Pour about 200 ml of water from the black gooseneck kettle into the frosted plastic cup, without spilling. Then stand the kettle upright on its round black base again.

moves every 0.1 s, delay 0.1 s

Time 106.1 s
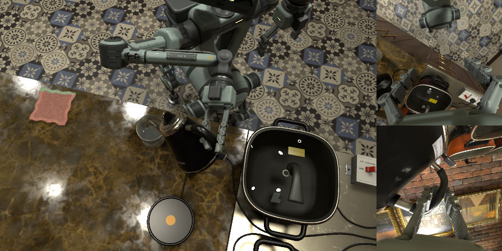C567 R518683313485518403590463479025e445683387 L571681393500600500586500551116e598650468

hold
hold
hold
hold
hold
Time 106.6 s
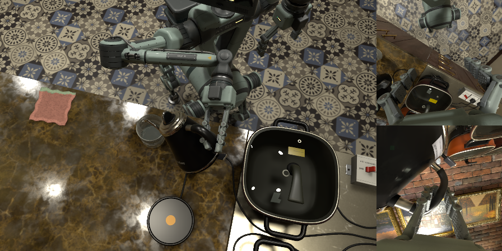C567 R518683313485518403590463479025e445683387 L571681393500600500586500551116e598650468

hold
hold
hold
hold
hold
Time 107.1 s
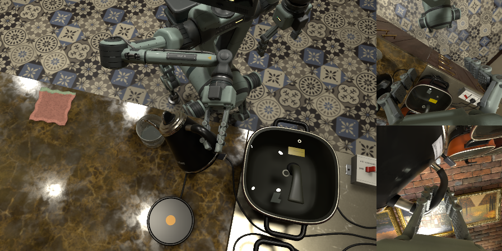C567 R518683313485518403590463479025e445683387 L571681393500600500586500551116e598650468

hold
hold
hold
hold
hold
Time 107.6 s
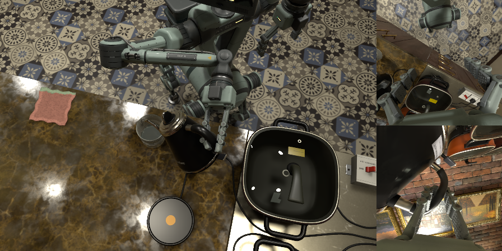C567 R518683313485518403590463479025e445683387 L571681393500600500586500551116e598650468

hold
hold
hold
hold
hold
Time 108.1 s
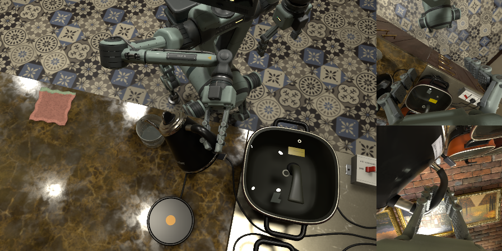C567 R518683313485518403590463479025e445683387 L571681393500600500586500551116e598650468

hold
hold
hold
hold
hold
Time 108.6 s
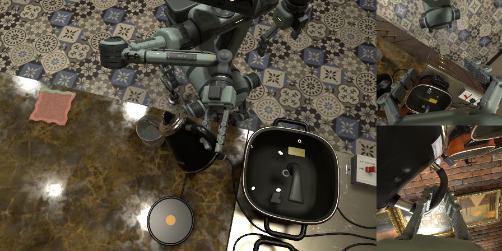C567 R518683313485518403590463479025e445683387 L571681393500600500586500551116e598650468

hold
hold
hold
hold
hold
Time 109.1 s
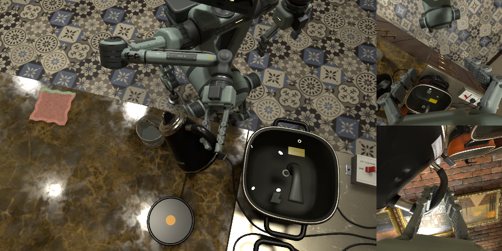C567 R518683313485518403590463479024e445683387 L571681393500600500586500551116e598650468

hold
hold
hold
hold
hold
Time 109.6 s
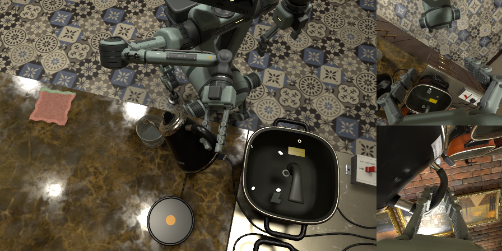C567 R518683313485518403590463479024e445683387 L571681393500600500586500551116e598650468

hold
hold
hold
hold
hold
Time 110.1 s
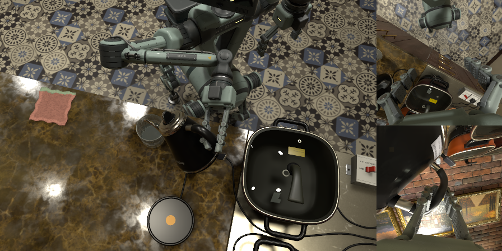C567 R518683313485518403590463479024e445683387 L571681393500600500586500551116e598650468

hold
hold
hold
hold
hold
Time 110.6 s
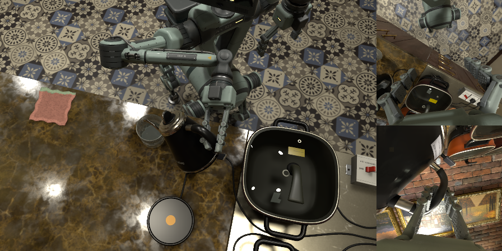C567 R518683313485518403590463479024e445683387 L571681393500600500586500551116e598650468

hold
R503503499502500503500
R507509497504500504500
R512518495506499507500
R515524493508499510500
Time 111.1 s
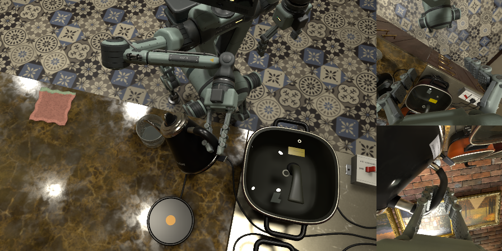C567 R520686312484520403591465478024e446682386 L571680393500600500586500551116e598650468

R515526492509499512500
R514524493510499513500
R511520495509500514500
R508517497508500514500
R506516498509500514500
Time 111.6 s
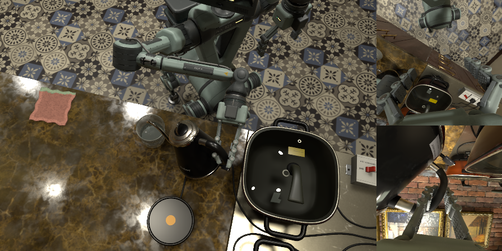C567 R528701307480532407596488475024e456679382 L571681393500600500586500551116e598650468

R505514498508500513500
R504510500506500510500
R501505500505499508500
R499501498
R498498494502498505500
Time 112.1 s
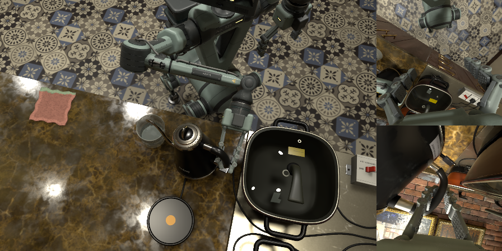C567 R529708306475537411597505475024e462677380 L571681393500600500586500551116e598650468

R497497489503496506500
R495497483503495507500
R493497477503493509500
R492498472503491510500
R491499470504490510500
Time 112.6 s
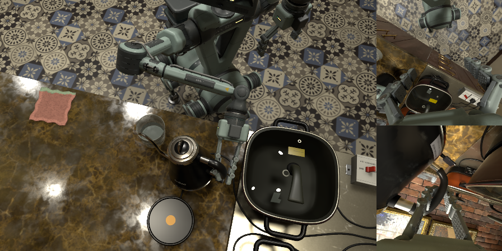C567 R527708295481538409598513485024e459679380 L571681393500600500586500551116e598650468

R491500470504490511500
R491501471503490511500
R491503473502489511500
R492505476502489511500
R493506478502489511500
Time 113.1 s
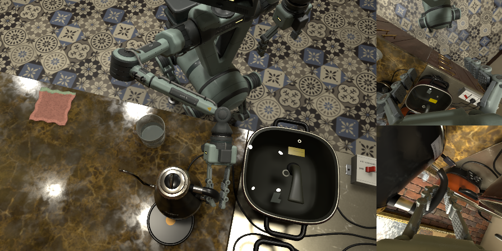C567 R521710278494541409596527506025e453685379 L571681393500600500586500551116e598650468

R495508482502488510500
R496510486502488509500
R497510492502490509500
R499509496501491509500
R500507498500493508500
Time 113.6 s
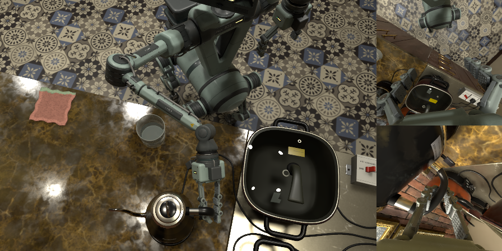C567 R519717270507544410590536525025e448691378 L570681393500600500586500551116e598650468

R500507500500496506500
R500506501500498505500
R500504501
hold
hold
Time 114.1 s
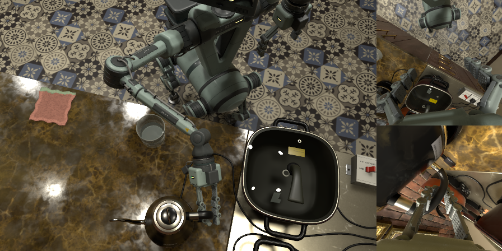C567 R519722269513545412586539532025e446694378 L571681393500600500586500551116e598650468

hold
R500496501499500505500
hold
R500497502499500505500
hold
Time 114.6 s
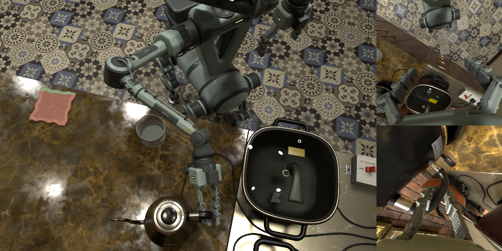C567 R519722268512545411586540532025e446694378 L571681393500600500586500551116e598650468

hold
hold
R500497501499500505500
hold
hold
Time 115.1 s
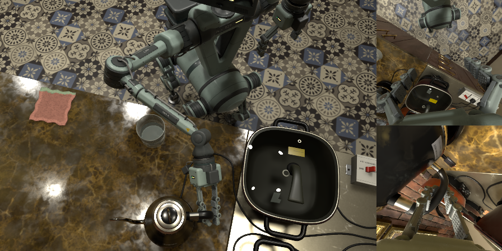C567 R519722268512544411586541532025e446694378 L571681393500600500586500551116e598650468

hold
hold
hold
hold
hold
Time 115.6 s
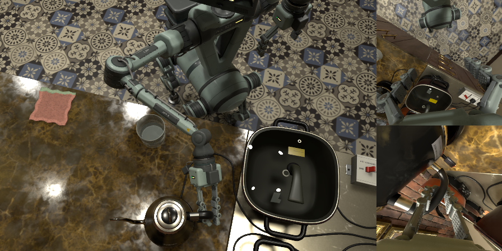C567 R519723268512544411586541532025e446694378 L571681393500600500586500551116e598650468

hold
hold
hold
R499497503499500503500
R499498504499500502500
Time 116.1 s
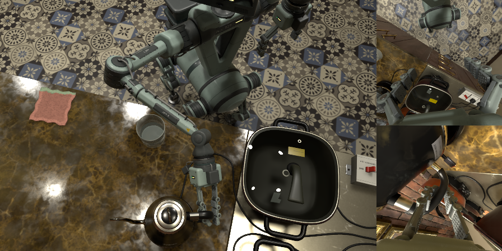C567 R519723268512544411586541531025e446694378 L571681393500600500586500551116e598650468

R499500504500500500500
R499501504500500499500
R499503504499500501500
R499504503499500502500
R500504503
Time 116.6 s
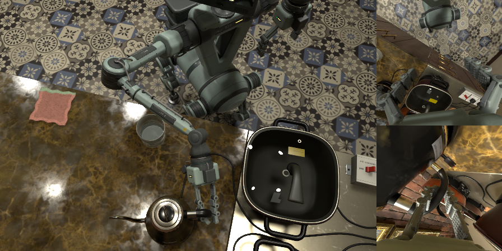C567 R518725270514543411588535531025e443697378 L570681393500600500586500551116e598650468

R500503502
R500501501
hold
R500498502
hold
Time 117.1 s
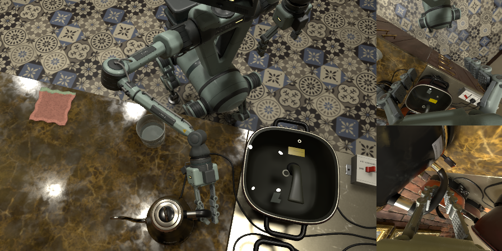C567 R518727270515543411589534531025e443698378 L571681393500600500586500551116e598650468

hold
hold
hold
hold
R500496502
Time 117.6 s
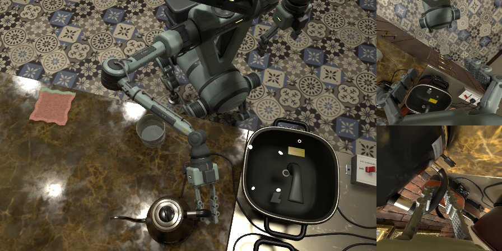C567 R518727270515543411588535531025e443698378 L571681393500600500586500551116e598650468

Re498504499
hold
hold
hold
hold
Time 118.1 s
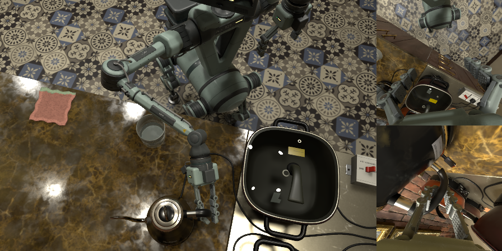C567 R518727270515543411589534531025e442699378 L571681393500600500586500551116e598650468

hold
hold
hold
hold
hold
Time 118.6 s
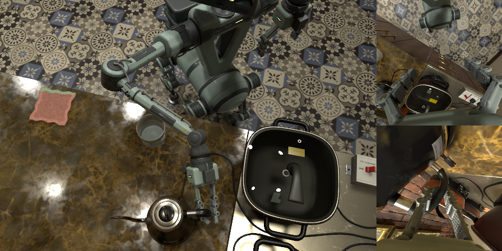C567 R518727270515543411589534531025e442699378 L571681393500600500586500551116e598650468

hold
hold
hold
hold
hold
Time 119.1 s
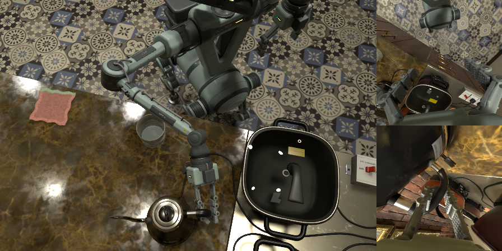C567 R518727270515543411589534531025e442699378 L571681393500600500586500551116e598650468

hold
hold
R500498502
R500499502
hold
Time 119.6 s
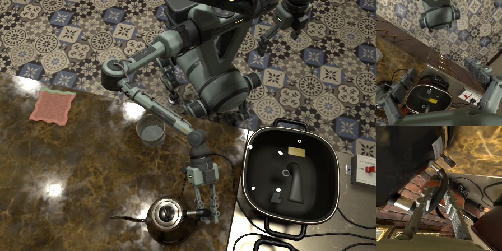C567 R518727270515543411588535531025e442699378 L571681393500600500586500551116e598650468

R499499501
hold
hold
R500498501
hold
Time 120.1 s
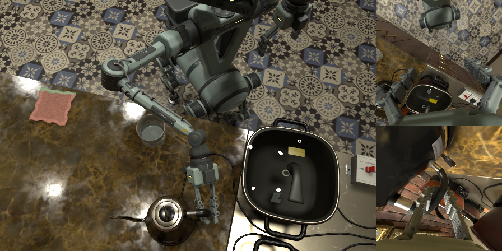C567 R518728270514543411588535531025e442699378 L571681393500600500586500551116e598650468

hold
hold
hold
hold
hold
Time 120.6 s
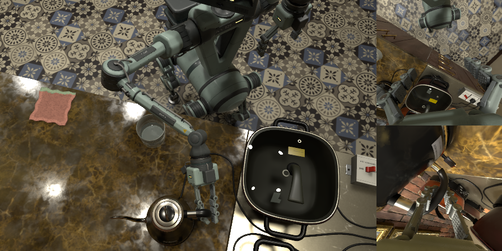C567 R518728270514543411588535531025e443699378 L571681393500600500586500551116e598650468

hold
hold
hold
hold
hold
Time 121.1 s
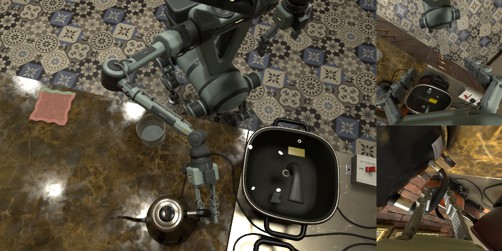C567 R518728270514543411588535531025e443699378 L571681393500600500586500551116e598650468

hold
hold
hold
hold
hold
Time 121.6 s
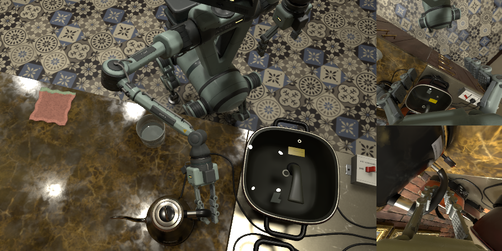C567 R518728270514543411588535531025e443699378 L571681393500600500586500551116e598650468

hold
hold
hold
hold
hold
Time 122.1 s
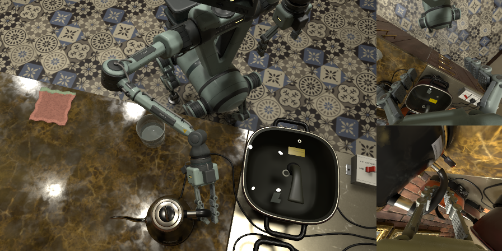C567 R518728270514543411588535531025e443699378 L571681393500600500586500551116e598650468

hold
hold
hold
hold
hold
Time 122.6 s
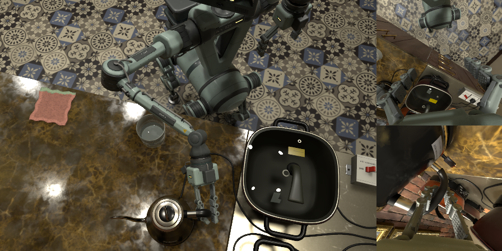C567 R518728270514543411588535531025e443699378 L571681393500600500586500551116e598650468

hold
hold
hold
hold
hold
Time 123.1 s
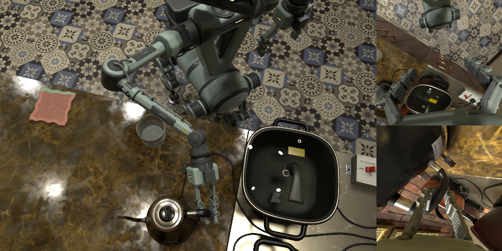C567 R518728270514543411588535531025e443699378 L571681393500600500586500551116e598650468

hold
hold
hold
hold
hold
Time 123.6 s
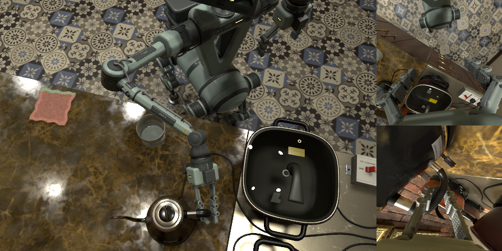C567 R518728270514543411588535531025e443699378 L571681393500600500586500551116e598650468

hold
hold
hold
hold
hold
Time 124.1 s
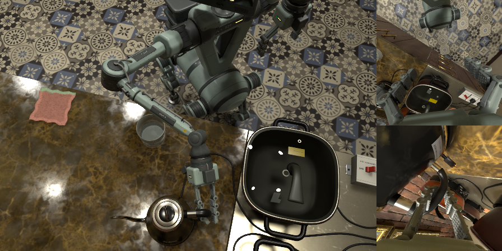C567 R518728270514543411588535531025e443699378 L571681393500600500586500551116e598650468

hold
hold
hold
hold
hold
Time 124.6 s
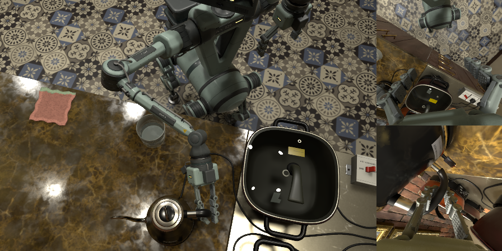C567 R518728270514543411588535531025e443699378 L571681393500600500586500551116e598650468

hold
hold
hold
hold
hold
